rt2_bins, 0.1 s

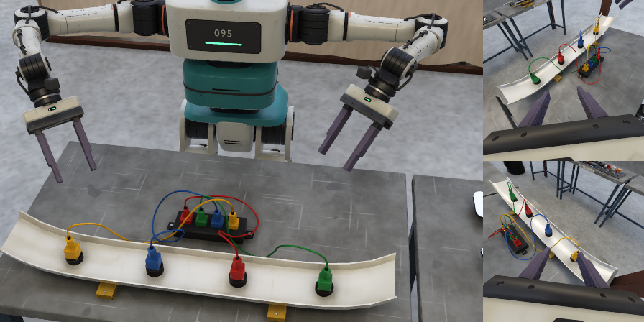R 599 -282 221, 56 44 -70, 62 -79 0, 70. L 479 318 222, 53 -48 -70, -67 -74 0, 70. Base. Camera 1616 262 1192, -74 -11 -66, -13 99 -2

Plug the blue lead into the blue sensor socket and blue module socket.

1 128 128 128 128 128 128 115 128 128 128 128 128 128 116 128 128 128
